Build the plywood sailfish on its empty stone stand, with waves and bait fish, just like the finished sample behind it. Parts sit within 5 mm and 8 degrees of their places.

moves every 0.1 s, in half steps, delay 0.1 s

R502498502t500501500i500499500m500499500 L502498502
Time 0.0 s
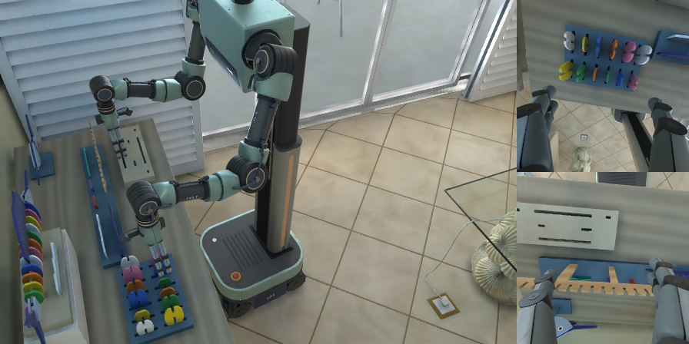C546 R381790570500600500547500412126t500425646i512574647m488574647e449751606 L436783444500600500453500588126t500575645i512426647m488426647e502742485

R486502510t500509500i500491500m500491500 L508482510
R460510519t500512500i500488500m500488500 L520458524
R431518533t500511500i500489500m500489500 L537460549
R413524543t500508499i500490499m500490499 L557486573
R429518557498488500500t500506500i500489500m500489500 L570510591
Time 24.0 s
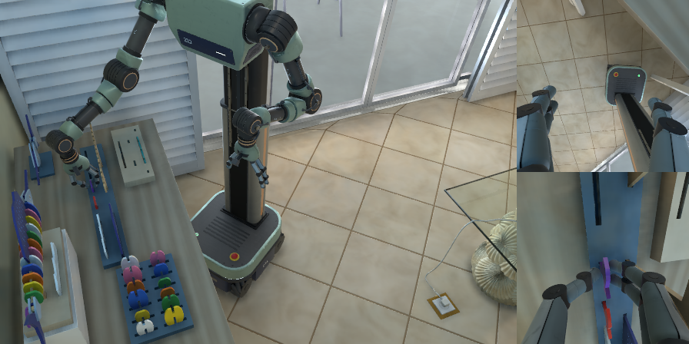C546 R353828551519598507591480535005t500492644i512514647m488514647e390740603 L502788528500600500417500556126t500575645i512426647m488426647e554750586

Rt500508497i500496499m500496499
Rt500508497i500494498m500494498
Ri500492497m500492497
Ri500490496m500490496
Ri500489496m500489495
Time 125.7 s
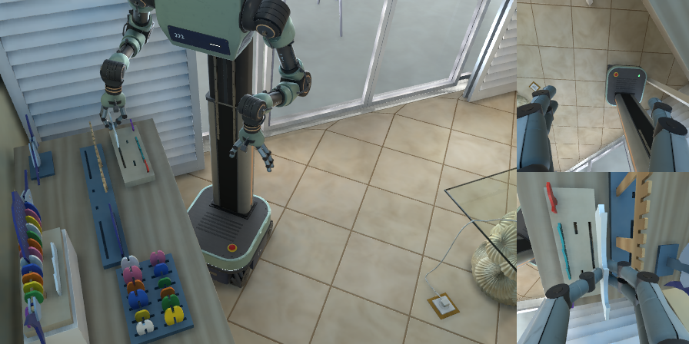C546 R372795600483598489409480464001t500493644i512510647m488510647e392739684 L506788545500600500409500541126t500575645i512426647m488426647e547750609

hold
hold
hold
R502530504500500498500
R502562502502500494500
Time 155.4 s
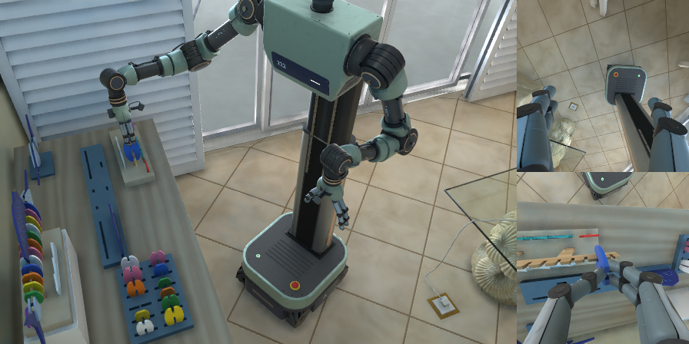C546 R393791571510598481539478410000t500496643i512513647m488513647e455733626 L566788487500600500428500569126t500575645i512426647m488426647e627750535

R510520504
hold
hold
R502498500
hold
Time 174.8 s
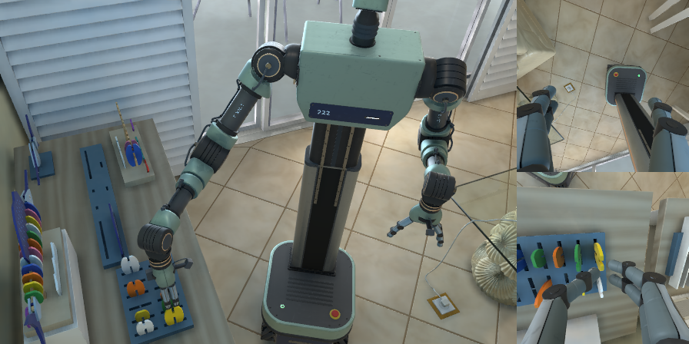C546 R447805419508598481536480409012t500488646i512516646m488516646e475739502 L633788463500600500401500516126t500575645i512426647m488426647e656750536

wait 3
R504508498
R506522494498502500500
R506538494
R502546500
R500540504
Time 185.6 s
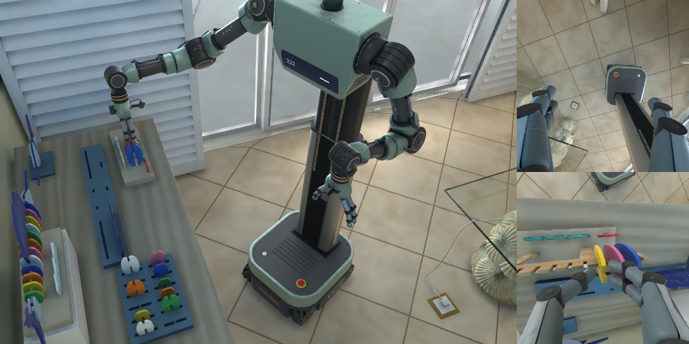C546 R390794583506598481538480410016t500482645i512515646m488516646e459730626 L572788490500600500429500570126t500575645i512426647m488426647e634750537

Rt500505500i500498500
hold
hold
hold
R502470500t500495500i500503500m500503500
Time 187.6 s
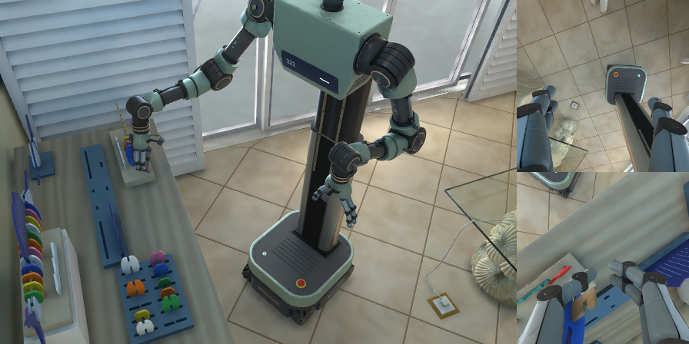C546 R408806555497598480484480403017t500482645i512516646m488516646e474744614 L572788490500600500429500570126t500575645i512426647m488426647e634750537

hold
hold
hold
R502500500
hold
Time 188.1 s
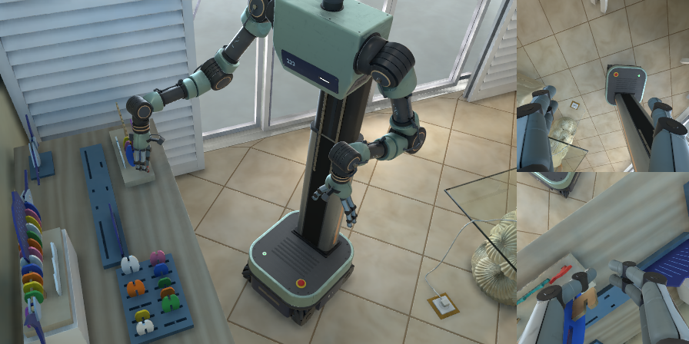C546 R408806555497598480484480403017t500482645i512516646m488516646e474744614 L572788490500600500429500570126t500575645i512426647m488426647e634750537

hold
hold
hold
B501499503
B505496513
B511491528
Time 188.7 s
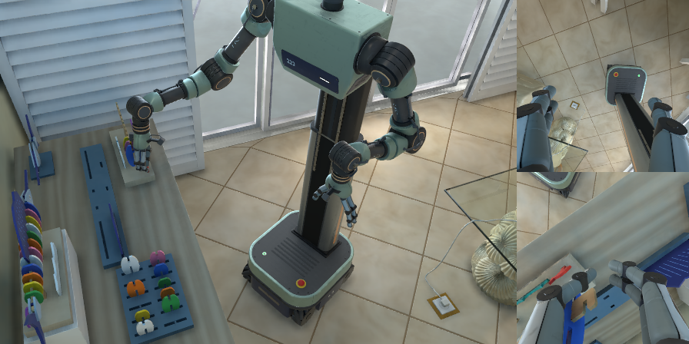C546 R408806553497598480486480403017t500482645i512516646m488516646e473744613 L573788490500600500428500569126t500575645i512426647m488426647e634750537

B518486544
B524482557
R494502498 B528479566
B530477572
B532476576
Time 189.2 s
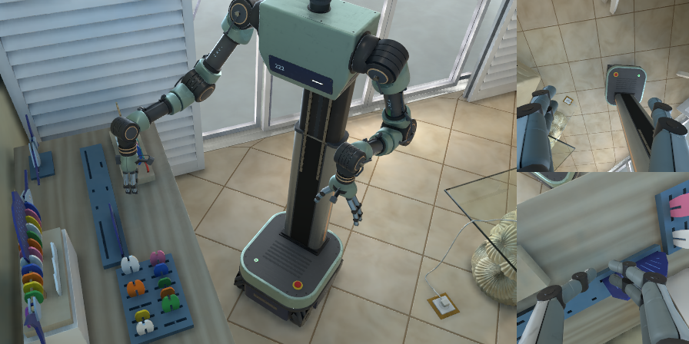C546 R401806517501598480505480402017t500482645i512516646m488516646e453744589 L576788489500600500415500553126t500575645i512426647m488426647e626750548

B532477576
B530478574
B527480568
B524482559
B520485547
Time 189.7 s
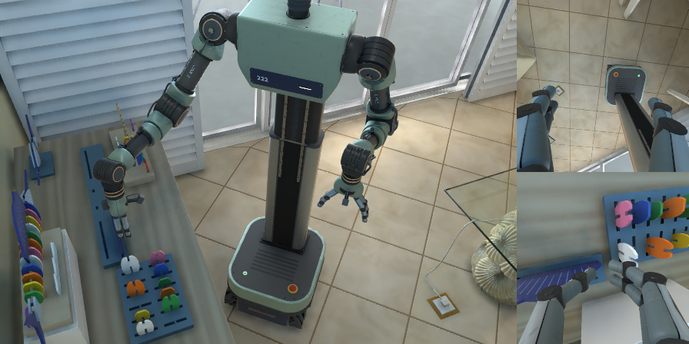C546 R405806473506598481530480407017t500482645i512516646m488516646e437744555 L581788489500600500405500530126t500575645i512426647m488426647e615750559

B513490532
B506495517
hold
hold
hold
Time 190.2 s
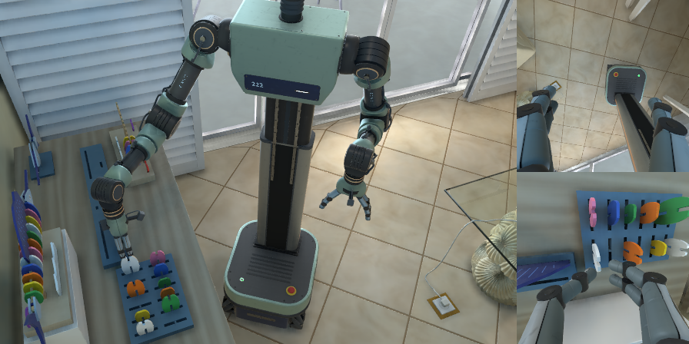C546 R408806462507598481535480409017t500482645i512516646m488516646e435744547 L583788490500600500403500525126t500575645i512426647m488426647e612750561

hold
hold
hold
hold
hold
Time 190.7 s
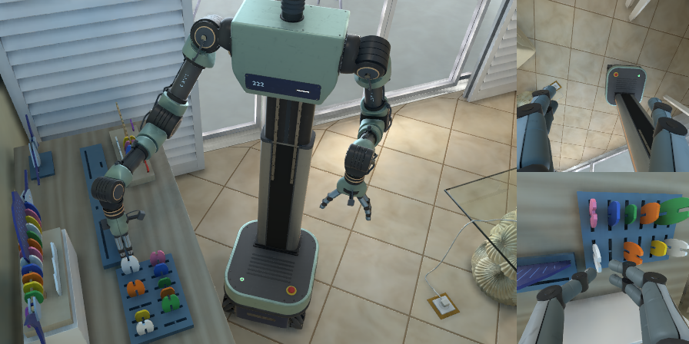C546 R407806462508598481535480409017t500482645i512516646m488516646e435744546 L582788489500600500403500525126t500575645i512426647m488426647e612750561

hold
hold
R500530500
R498560500
R498558504500502500500
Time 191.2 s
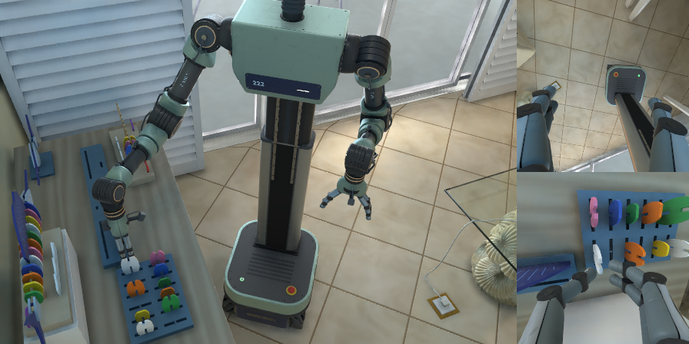C546 R407812462508598481535480409017t500482645i512516646m488516646e436744545 L583788490500600500403500525126t500575645i512426647m488426647e612750561

R500536506
R500514506
hold
hold
hold
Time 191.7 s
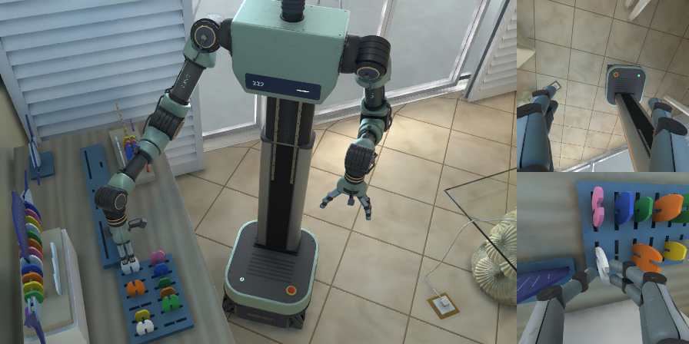C546 R407817463507598481535480408017t500482645i512516646m488516646e437744544 L583788490500600500403500525126t500575645i512426647m488426647e612750561

Rt500508500i500495500m500495500
Rt500516496
hold
hold
Rt500508497i500497500m500497500
Rt500510496i500495499m500495499
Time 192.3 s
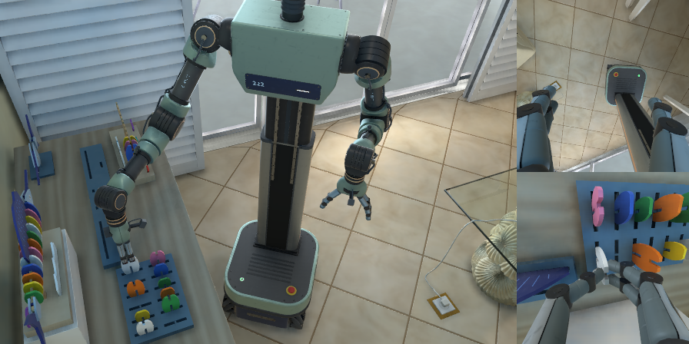C546 R407817463507598481535480408002t500494643i512514647m488513647e437744544 L583788490500600500403500525126t500575645i512426647m488426647e612750561

Ri500493499m500493499
Ri500490497m500491497
Ri500487496m500488496
Ri500486494m500487494
hold
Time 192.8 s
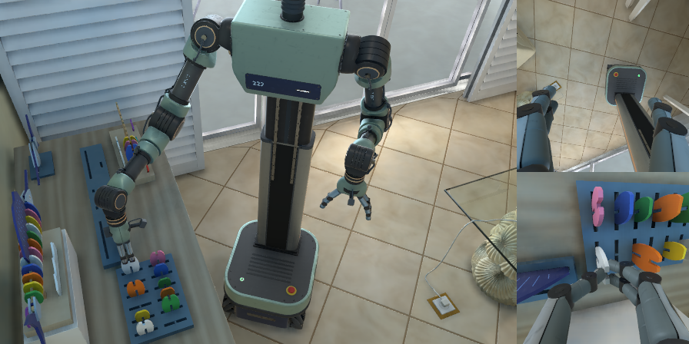C546 R407817463507598481535480408000t500496643i512513648m488513648e437744544 L583788490500600500403500525126t500575645i512426647m488426647e612750561

hold
R502466502
R498432504500498500500
R486406514500490500500
R474398526500480500500
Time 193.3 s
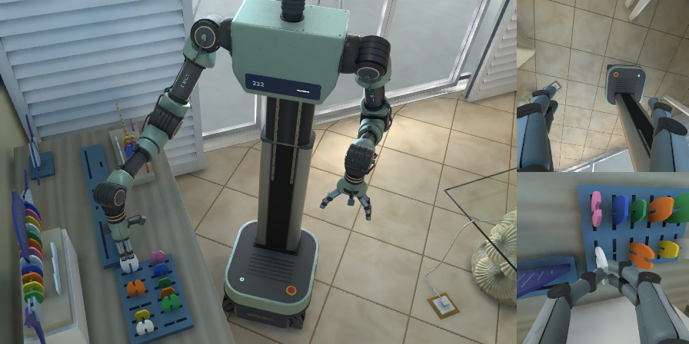C546 R406809463507598481536480409000t500495644i512512647m488512647e433743548 L583788489500600500403500525126t500575645i512426647m488426647e612750561

R461396537500472500500
R453400543500466498500
R451406545500464498500
R451406545500464498500
R451406545500466500500
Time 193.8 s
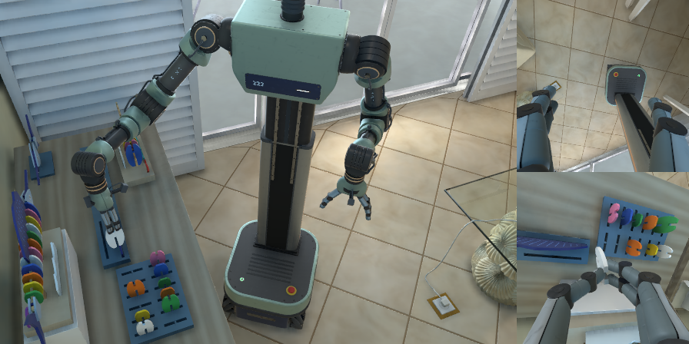C546 R395784473512598483559479422000t500495644i512512647m488512647e417732557 L582788490500600500403500525126t500575645i512426647m488426647e612750561

R451404543500466500500
R457414541500468500500
R467430533500474500500
R482458520500486500500
hold
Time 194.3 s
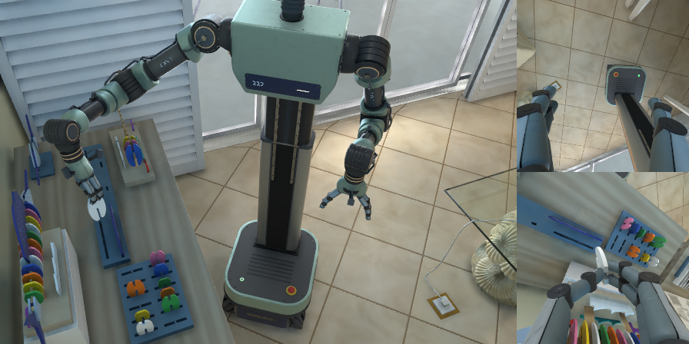C546 R385763483516598487577479440000t500495644i512512647m488512647e406719563 L582788490500600500403500525126t500575645i512426647m488426647e612750561

hold
R504498500500500500500
B500500499
R502498504 B497501492
B492504479
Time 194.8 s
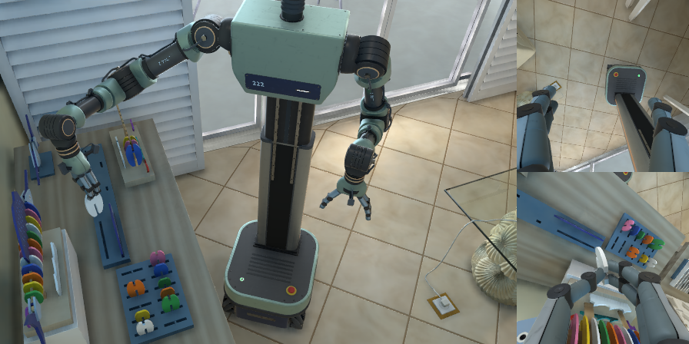C546 R384762483517598487578479440000t500495644i512512647m488512647e406719564 L582788489500600500403500525126t500575645i512426647m488426647e612750561

B485507464
B479510450
B475512439
B472514429
B470515424
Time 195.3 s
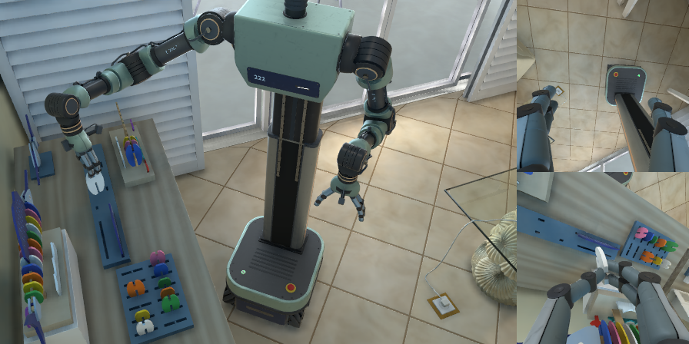C546 R379762517514598485567479429000t500495644i512512647m488512647e415718597 L576788491500600500408500540126t500575645i512426647m488426647e618750556

B469515423
B471515426
B472514429
B476512438
B480509451
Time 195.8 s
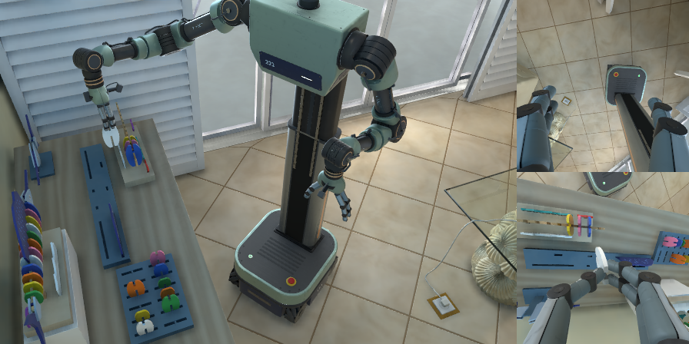C546 R383762571510598481546479414000t500495644i512512647m488512647e437719637 L566788495500600500422500563126t500575645i512426647m488426647e622750547

B486507463
B492504479
hold
hold
hold
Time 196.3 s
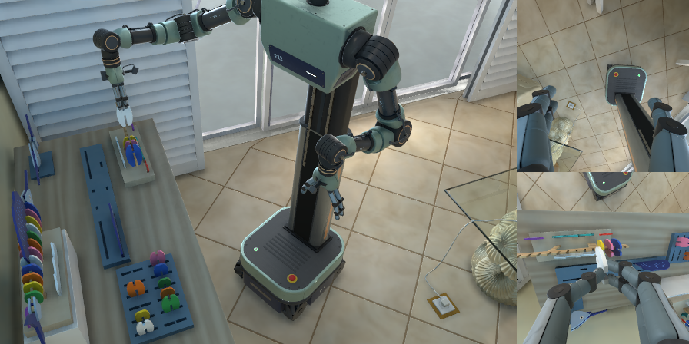C546 R388762590508598481538479410000t500495644i512512647m488512647e445719648 L563788497500600500428500569126t500575645i512426647m488426647e623750544

hold
hold
hold
R504530502502500500500
R500564500504500500500
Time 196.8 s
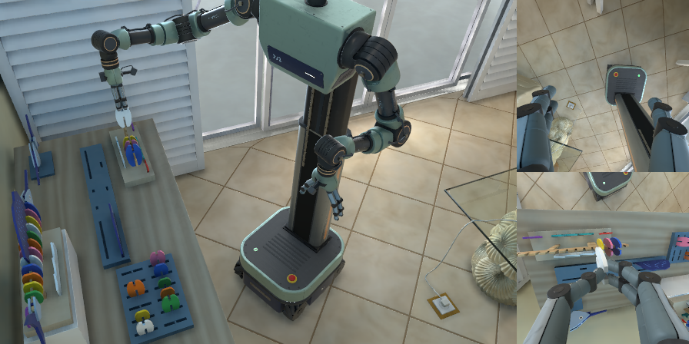C546 R387763589508598481538479410000t500495644i512512647m488512647e445719647 L563788497500600500428500569126t500575645i512426647m488426647e624750544

R500580498
R500564500
R502538502
hold
hold
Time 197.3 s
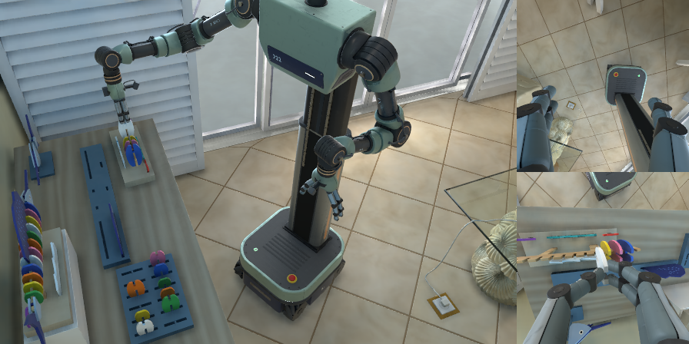C546 R387778589508598482538481410000t500495644i512512647m488512647e448725644 L563788497500600500428500569126t500575645i512426647m488426647e624750544

R504496500
hold
hold
R504510500
R504524500
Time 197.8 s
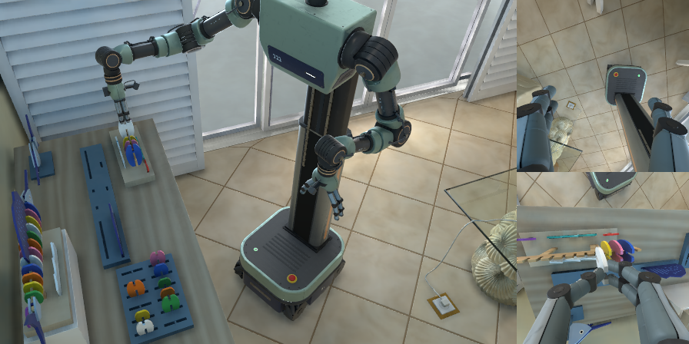C546 R387778589508598483538481410000t500495644i512512647m488512647e448726643 L563788497500600500428500569126t500575645i512426647m488426647e624750544

R504536500
R502542500
R502546500
R502546500
R502540500
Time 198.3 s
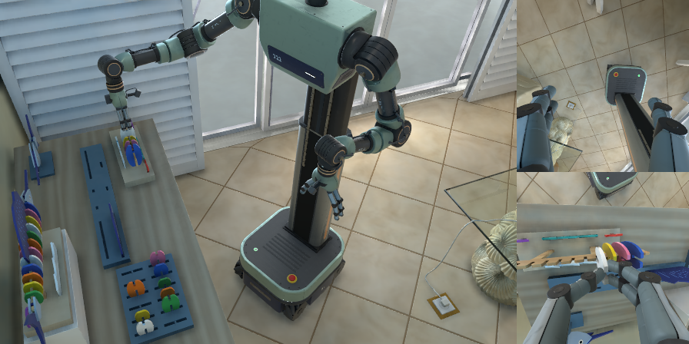C546 R387789589508598482538481410000t500495644i512512647m488512647e451730640 L563788497500600500428500569126t500575645i512426647m488426647e624750544

R502534500502500500500
R502518500
hold
hold
hold
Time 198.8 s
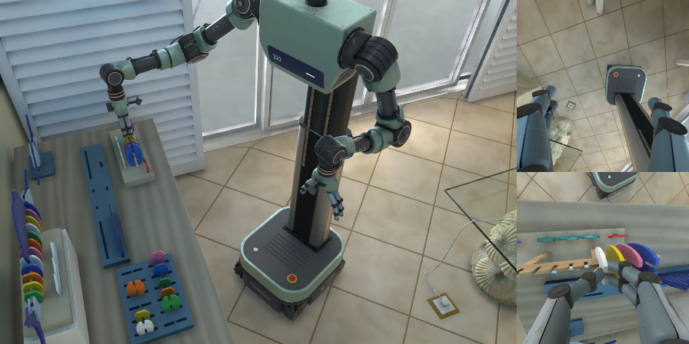C546 R387795589509598483538481409000t500495644i512512647m488512647e451732637 L563788497500600500428500569126t500575645i512426647m488426647e624750544

hold
hold
R504496502
hold
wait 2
Rt500488503i500502499m500502499
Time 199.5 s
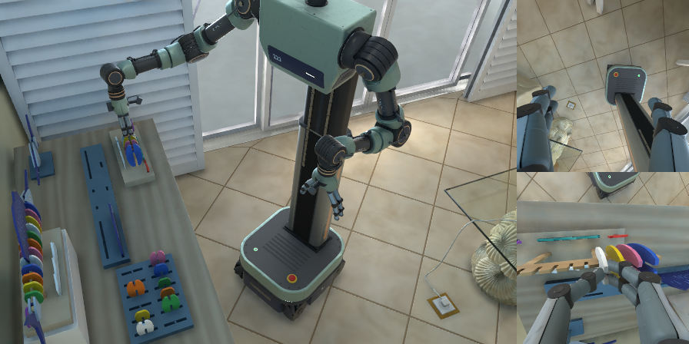C546 R387795589509598483538481409000t500495644i512512647m488512647e451731638 L563788497500600500428500569126t500575645i512426647m488426647e624750544

Rt500481504i500503498m500503499
Rt500478504i500504498m500504499
Rt500491501i500502500m500502500
Rt500505499i500500501m500500501
Rt500511498i500499501m500499501
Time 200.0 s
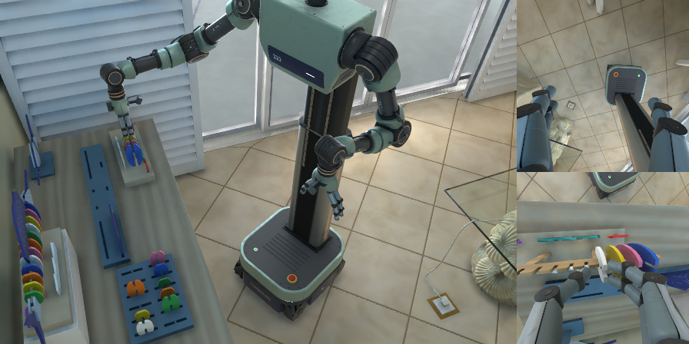C546 R387795589509598483538481409020t500477647i512515646m488515646e451731638 L563788497500600500428500569126t500575645i512426647m488426647e624750544

Rt500510499i500498501
Rm500499500
hold
Rt500501499
hold
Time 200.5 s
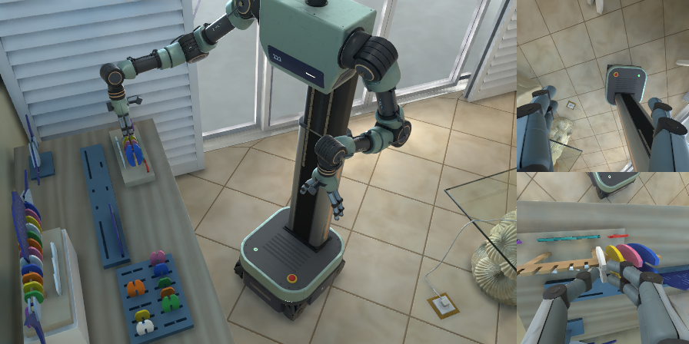C546 R387795589509598483538481409009t500487646i512513647m488514647e451731638 L563788497500600500428500569126t500575645i512426647m488426647e624750544

hold
R502470500t500495500i500503500m500503500
R502442496500502500500i500504500
R496426482500514502500
R493436464498528502500
R483478444496544500500
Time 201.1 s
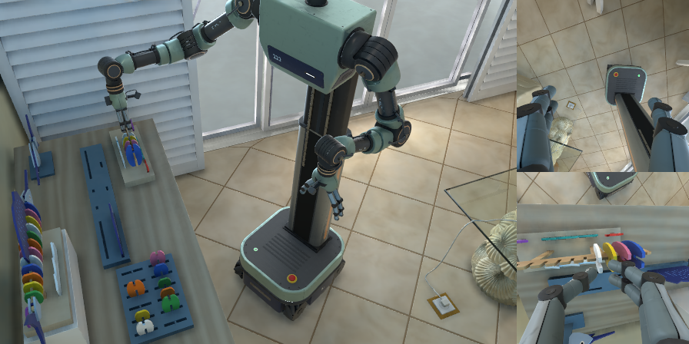C546 R386784587507598483532481407016t500483645i512516647m488516647e449729639 L563788497500600500428500569126t500575645i512426647m488426647e624750544

R479526430496556500500
R475556420498564500500
R475560420498564502500
R479552432498554502500
R485540448498544502500
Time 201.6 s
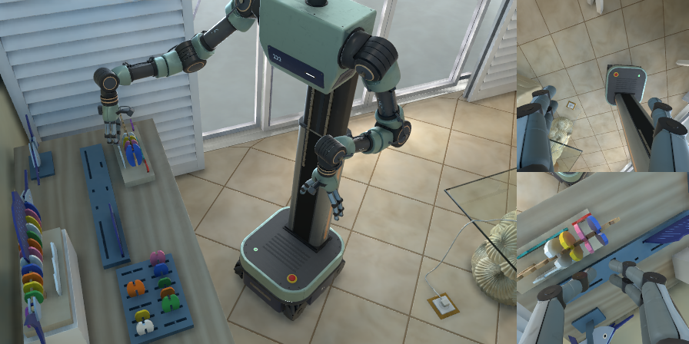C546 R379793569497598479483479404017t500482645i512517647m488516647e450734619 L563788497500600500428500569126t500575645i512426647m488426647e624750544

R492520472498526502500
R500506490
hold
hold
hold
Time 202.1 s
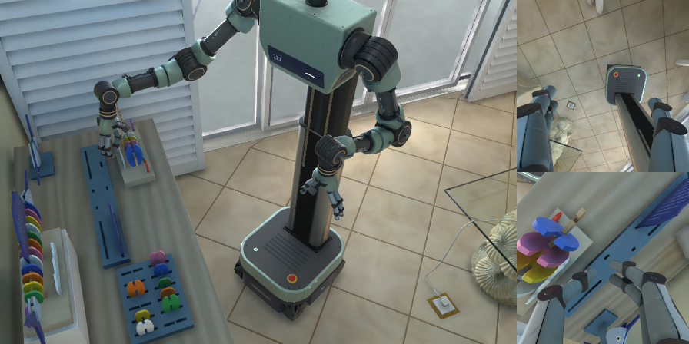C546 R378797563493598479469478408017t500482645i512517647m488516647e451735615 L563788497500600500428500569126t500575645i512426647m488426647e624750544

B502501506
R502498500 B504503518
B506506532
B508508544
B510510554
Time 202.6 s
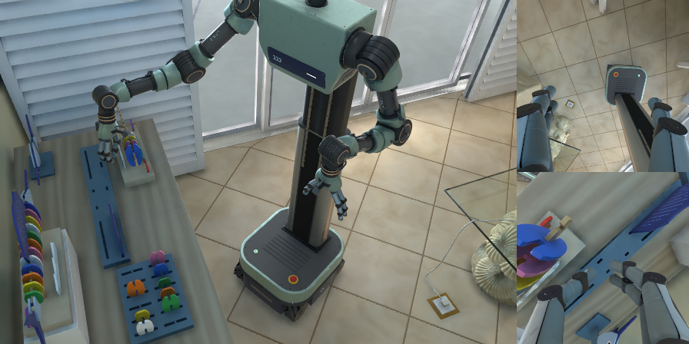C546 R379797550495597478475478406017t500482645i512517647m488516647e449734603 L568788495500600500424500565126t500575645i512426647m488426647e627750546

B512513565
B513514572
B514515577
B514515580
B514516582
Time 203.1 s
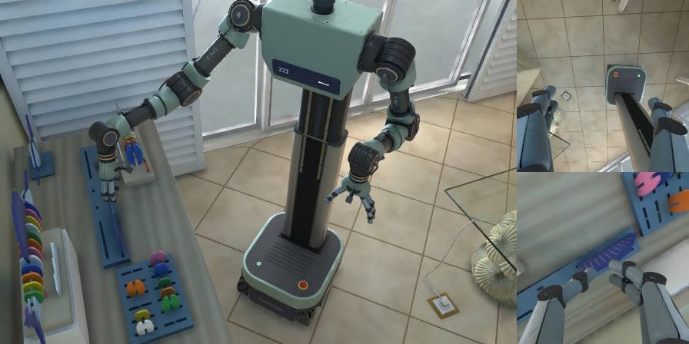C546 R395797497500598478498478402017t500482645i512517647m488516647e450734564 L592788490500600500410500544126t500575645i512426647m488426647e637750555

B514515579
B514515576
B513514571
B511512561
B509509551
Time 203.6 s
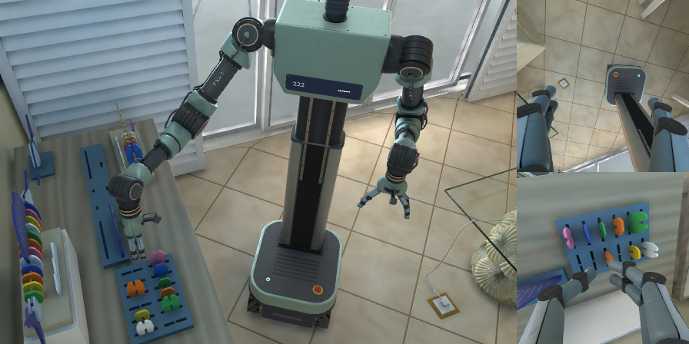C546 R427797446506598479525478406017t500482645i512517647m488516647e461735527 L619788492500600500402500519126t500575645i512426647m488426647e644750566

B507507540
B505505529
B503503515
hold
hold
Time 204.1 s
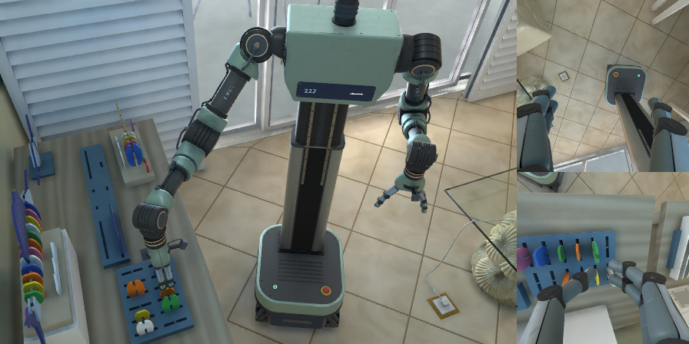C546 R444797428508598480535478409017t500482645i512517647m488516647e467735515 L629788495500600500400500508126t500575645i512426647m488426647e646750570

hold
hold
hold
hold
R504534502
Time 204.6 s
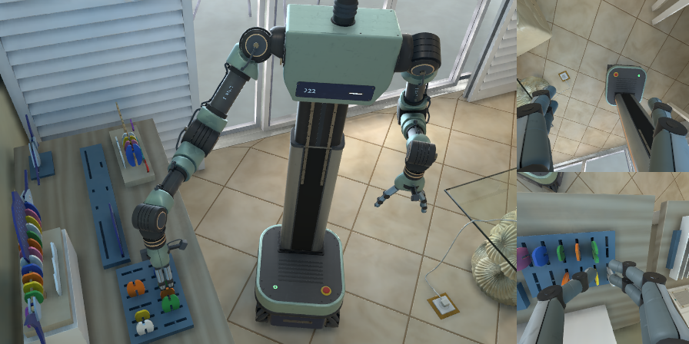C546 R443797428508598480535478409017t500482645i512517647m488516647e467734515 L629788495500600500400500508126t500575645i512426647m488426647e646750570

R504570502
R504590502502500500500
R502584500
R502562502500500502500
R500534506
